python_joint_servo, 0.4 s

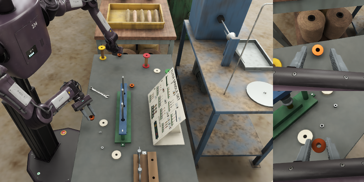R joints 35 5 -104 83 -25 -98 -31, 327 32 73, 63 -30 -71, -43 -90 0, 33. L joints 55 72 -121 72 -33 -38 12, 265 701 64, -2 71 -71, 100 4 0, 52. Torso joints 872. Base. Camera 789 -678 1124, -18 67 -72, 96 27 2
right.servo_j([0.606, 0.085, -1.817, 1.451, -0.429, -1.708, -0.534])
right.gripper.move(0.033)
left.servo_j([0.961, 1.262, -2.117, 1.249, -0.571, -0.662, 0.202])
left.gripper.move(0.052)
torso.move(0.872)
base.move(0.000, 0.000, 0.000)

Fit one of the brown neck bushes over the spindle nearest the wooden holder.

right.servo_j([0.695, 0.203, -1.641, 1.688, -0.569, -1.704, -0.719])
right.gripper.move(0.000)
left.servo_j([0.961, 1.262, -2.118, 1.249, -0.569, -0.662, 0.202])
